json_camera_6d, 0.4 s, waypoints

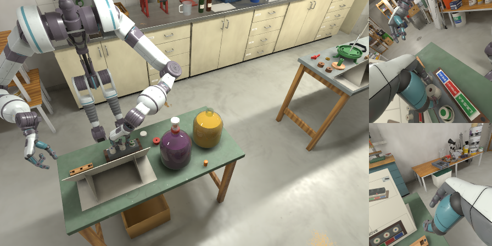R -710 203 1190, 62 66 42, -30 70 -65, 24, tips 21 27 153, 22 89 155, 8 54 93. L -380 129 1355, 0 67 74, 96 -21 18, 22, tips 22 -28 153, 23 -87 155, 9 -54 89. Base. Camera 1185, 1 -68 -74
{"right": {"position": [-0.710, 0.203, 1.190], "rotation": [0.725, -0.278, -0.631, -0.299, 0.698, -0.651], "gripper": 0.024, "thumb": [0.021, 0.027, 0.153], "index": [0.022, 0.089, 0.155], "middle": [0.008, 0.054, 0.093]}, "left": {"position": [-0.380, 0.129, 1.355], "rotation": [-0.275, -0.714, 0.644, 0.961, -0.207, 0.182], "gripper": 0.022, "thumb": [0.022, -0.028, 0.153], "index": [0.023, -0.087, 0.155], "middle": [0.009, -0.054, 0.089]}, "base": [0.000, 0.000, 0.000]}

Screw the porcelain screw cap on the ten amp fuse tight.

{"right": {"position": [-0.710, 0.204, 1.190], "rotation": [0.725, -0.277, -0.630, -0.300, 0.697, -0.651], "gripper": 0.024, "thumb": [0.021, 0.027, 0.153], "index": [0.022, 0.089, 0.155], "middle": [0.008, 0.054, 0.093]}, "left": {"position": [-0.379, 0.129, 1.355], "rotation": [-0.849, -0.393, 0.353, 0.529, -0.622, 0.577], "gripper": 0.023, "thumb": [0.022, -0.027, 0.153], "index": [0.023, -0.088, 0.154], "middle": [0.009, -0.054, 0.092]}, "base": [0.000, 0.000, 0.000]}
